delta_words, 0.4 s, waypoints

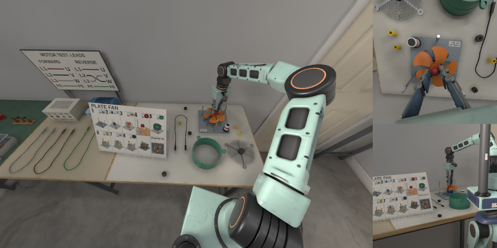R 194 593 580, -1 100 -1, -95 -1 -30, 28. Base. Camera 710, 0 79 62, 100 0 0

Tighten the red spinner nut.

R left 1 down 1 away 2 cw 55 tipright 1 close 4
